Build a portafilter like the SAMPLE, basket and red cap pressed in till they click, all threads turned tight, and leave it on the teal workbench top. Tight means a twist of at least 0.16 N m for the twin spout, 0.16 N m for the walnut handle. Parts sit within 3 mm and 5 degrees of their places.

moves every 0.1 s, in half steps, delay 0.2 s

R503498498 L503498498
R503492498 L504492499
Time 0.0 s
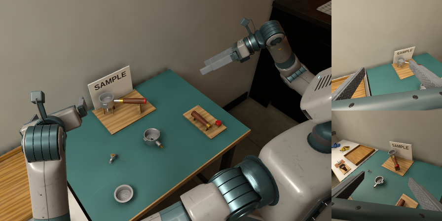C547 R535666462415553499524540589128e641696484 L420646390475550583592486536128e442685291

R503478498e497482500 L504478499e500480500
R503460500e499464498 L504458499e500460500
R503446500e500450500 L503444498e500448500
R504446499e500448500 L503444498e500446500
R503454498e502458499 L503454498e500456500
L503472500
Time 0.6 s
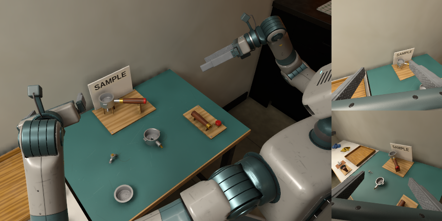C547 R535661462415553499524540589128e641691485 L420640390475550583592486536128e442679291

hold
hold
hold
hold
hold
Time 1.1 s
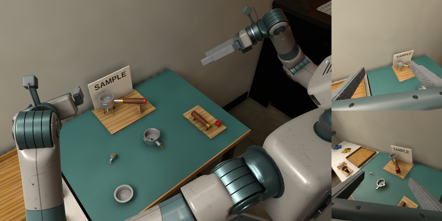C547 R535656462415553499524540589128e641685484 L420635390475550583592486536128e442674291

L503496498 B499504504
B494515517
B488530534
B483542548
B481548555
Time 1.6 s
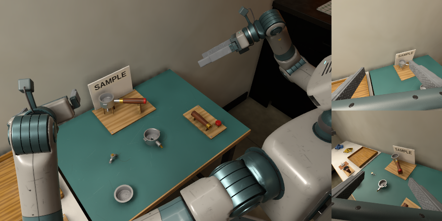C547 R529656458415553496521541589128e637685483 L417634383472550582591487539128e441674286

B481547554
B484539545
B489525530
B496510514
hold
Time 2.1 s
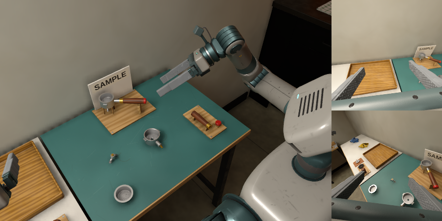C547 R492656421418554481505539592128e595685468 L395635327458549576583485554128e438674239

hold
hold
hold
hold
hold
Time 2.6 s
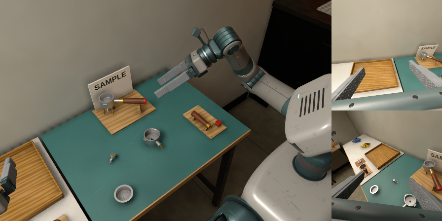C547 R491656422418553480503540592128e590685466 L396635326457550575582486556128e439674233

hold
hold
hold
hold
hold
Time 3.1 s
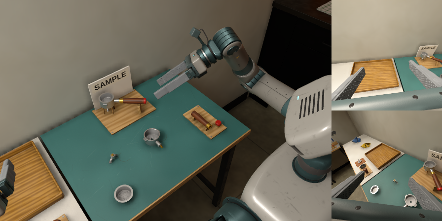C547 R491656421418553480503540592128e590685466 L395635325457550575582486556128e439674233

hold
E497500
E478497
E449492
E419487
E405485
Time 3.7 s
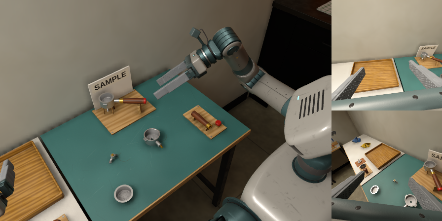C547 R491656421418553480503540592128e590685466 L395635325457550575582486556128e439674233

E412487
E440491
hold
hold
hold
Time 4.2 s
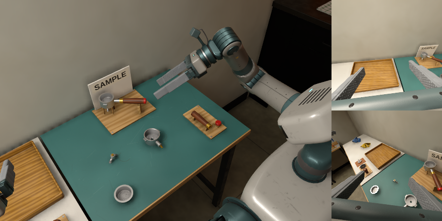C547 R491656421418553480503540592128e590685466 L395635325457550575582486556128e439674233

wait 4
L504498501
L505498504
L507502508497502500500
L510504513496506502500e496496505
L513506518494508501500e492494509
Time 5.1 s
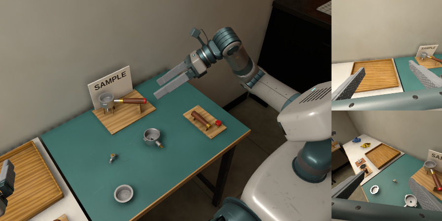C547 R491656421418553480503540592128e590685466 L395635325457550575582486556128e439674233

L516508525494508501500e491494511
L519512531493510502500e491492511
L521514535490512502500e489490514
L524516537490514502500e489488514
L527518540489514501500e488486511
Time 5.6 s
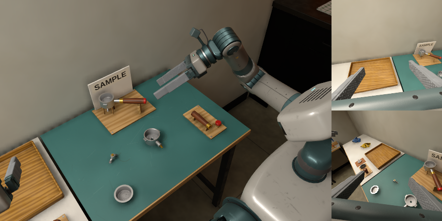C547 R491656421418553480504540592128e590685466 L397637329461552575585489552128e438673235

L530522542488516503500e487484516
L532524543488518503500e487484516
L533526542485518503500e486480517
L534530540485518503500e489478514
L536532539485518503500e490478512
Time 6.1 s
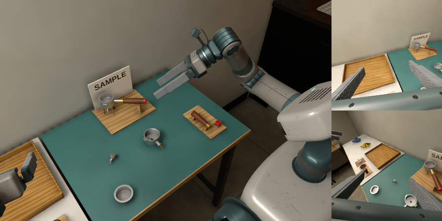C547 R491656421418553480504540592128e590685466 L402641338468558575590494544128e435669238

L538534538485520503500e490478512
L539538534482520503500e489480514
L537540530482520503500e491474511
L537540524480520502500e491472511
L537542522482518501500e492476509
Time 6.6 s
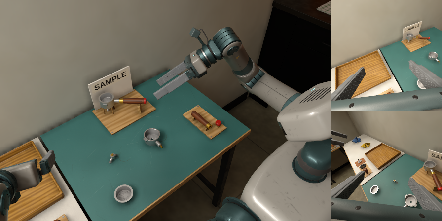C547 R491656421418553480504540592128e590685466 L409649346476566571595501532128e433665240

L536544516482518501500e494476508
L534544512482518501500e494480508
L533544506482516501500e496480502
L530544504483516499500e497480500
L531546499483514499500e497478500
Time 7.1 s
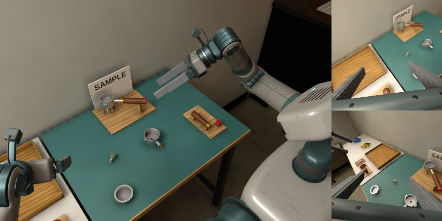C547 R491656421418553480504540592128e590685466 L415657351483575564598505520128e432659241

L529546495484514497500e498480499
L528544491484512497500e497484500
L526542490484512497500e498488499
Re500500500 L524540489485512496500e501488498
L523538488487510497500e504490498
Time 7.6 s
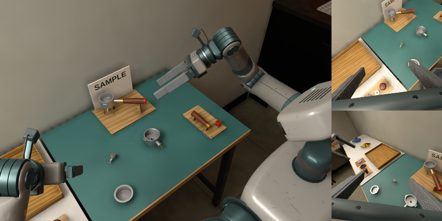C547 R491656421418553480503540592128e590685466 L421668351491583555600506507128e432655241

L520536485488508496500e504492498
Re500500500 L520532485490508497500e503492497
L518530484490508497500e504494498
L517526485490506497500e504496498
L514524488493506497500e503496500
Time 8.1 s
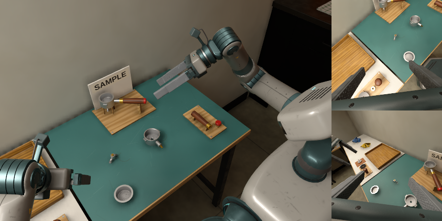C547 R491656421418553480503540592128e590685466 L425677348497588547600503500128e432652240

L513520490493504497500e503496500
L513516490495504496500e501498498
L510512490e500500500
L508508493497502497500e502500501
L507504495e499500502
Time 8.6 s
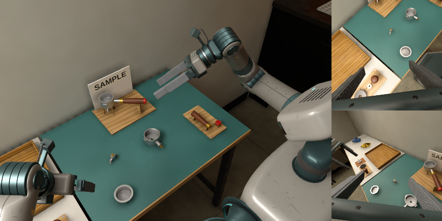C547 R491656421418553480503540592128e590685466 L428682346501591542600501496128e433651238

L504500498e497500503
Le499500504
hold
hold
hold
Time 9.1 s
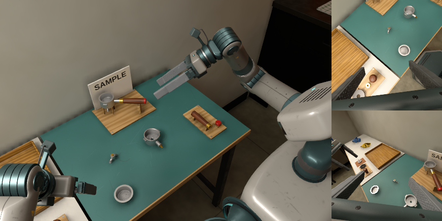C547 R491656421418553480503540592128e590685466 L428683345503591541600500495128e433651238

hold
hold
L506496499
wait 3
R513510506505498497500 L512508504
R527526511509494492460 L521524512500500500468
R551552523521488483460 L540550527
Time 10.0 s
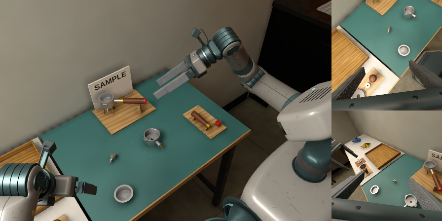C547 R491656421418553480503540592128e590685466 L429683345503591541600500495128e433651238

R573578533528482474460 L556574539
R590598541535476469460 L568596549
R602608546538474466460 L577606554
R606612547537470463460 L579610555
R608612548537468460460 L581610555e471536564
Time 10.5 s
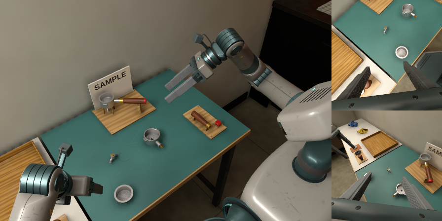C547 R501667426427566482499526597088e600685469 L436694351502591541600500495096e432653241

R608612548535464459475e581488508 L577604551e472538570
R609612549534464458500e585480509 L569594548
R612612549531462458500e586472508 L558580539
R612610549528462459500e583466505 L548564533500500503500
R610608548524460458500e573472502 L536546522
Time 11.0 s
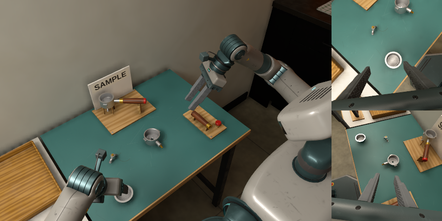C547 R522691436451586488480502598042e618684471 L451717362502591540600500495096e426660254

R608606548521460458500e564470500 L524530514
R602598546517462460500e552480499 L514516508500500500500
R593588541516466464500e541486497
R578572534512472469500e530488498
R563558527510478475500e518484499 L501498498
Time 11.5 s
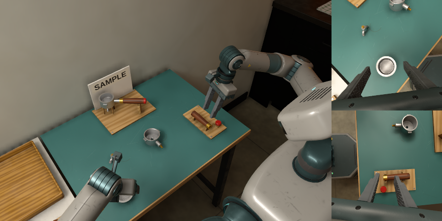C547 R544714446481598495452496588042e634678472 L458727367501591540600501495096e424666262

R546540519507484482500e513486500
R531528512504488488500e506494499
hold
hold
R503500500
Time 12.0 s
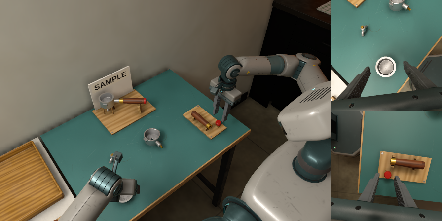C547 R557726452499600500438499579042e639675471 L459728367502591540600500495096e424666262

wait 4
L500500497
R503496497
hold
hold
hold
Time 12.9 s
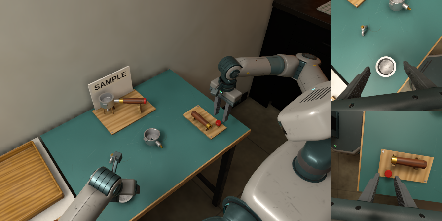C547 R558727452500600500437500578042e639675471 L458728367502591540600500495096e424666262

hold
R500504503 L500502503500492500500
R499512504498500499500 L498510506500484500500
R498528506 L497524510501476498500
R497540507 L496538512501472498500
R498548506 L498544509500478500500
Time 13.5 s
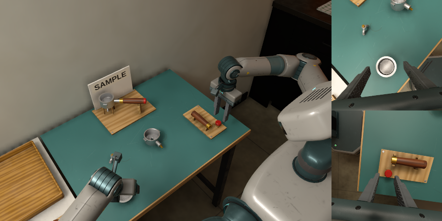C547 R558727453500600500437500578042e639675471 L458728368500591540600500498096e423667263

R500548503 L499544504
R500538500 L500534500
R501528498 L501522498502498501500
L501510498
hold
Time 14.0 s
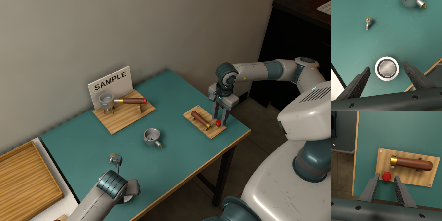C547 R557736454500600499437501578042e639680470 L457737369495592540599500512096e423672266

L501500498500500500500
hold
R501500498501500498460 L501498498500500500468
R501498498501500498460
R501498498500500500460
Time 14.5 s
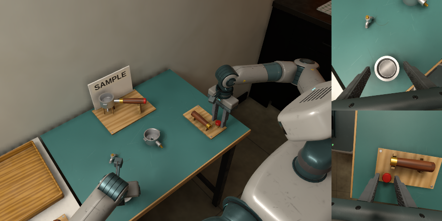C547 R557738454500600499437501578042e640681470 L457738369495591540599500512096e424673266

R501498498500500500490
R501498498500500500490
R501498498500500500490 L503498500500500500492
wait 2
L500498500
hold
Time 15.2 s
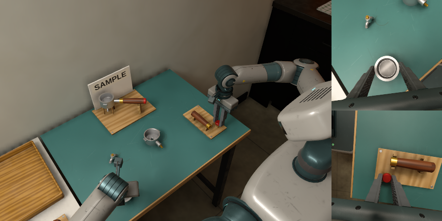C547 R557738454501600499437501578025e639681470 L457738369495591540599500512070e424673266

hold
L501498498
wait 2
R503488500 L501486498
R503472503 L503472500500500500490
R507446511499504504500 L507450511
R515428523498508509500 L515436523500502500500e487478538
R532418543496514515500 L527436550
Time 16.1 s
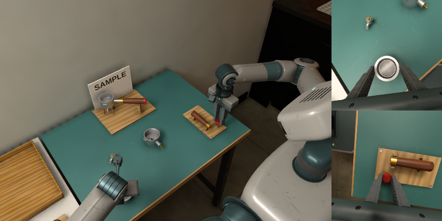C547 R557736454501600499437501578025e639680470 L457736369495591541599500512070e424672266

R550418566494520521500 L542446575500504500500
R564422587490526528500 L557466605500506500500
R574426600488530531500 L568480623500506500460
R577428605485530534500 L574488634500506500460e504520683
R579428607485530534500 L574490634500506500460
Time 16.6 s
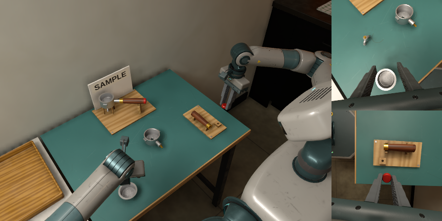C547 R565720466487599496448497585025e654671468 L464725383496591541600500510060e420671282

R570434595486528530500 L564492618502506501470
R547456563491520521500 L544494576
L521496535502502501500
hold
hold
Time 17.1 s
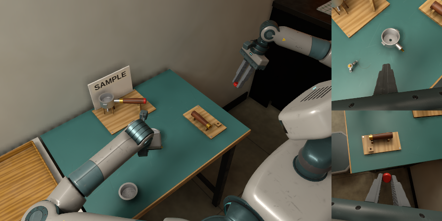C547 R579708485466594490466497594025e677663458 L477724407498592540600500506000e423674315

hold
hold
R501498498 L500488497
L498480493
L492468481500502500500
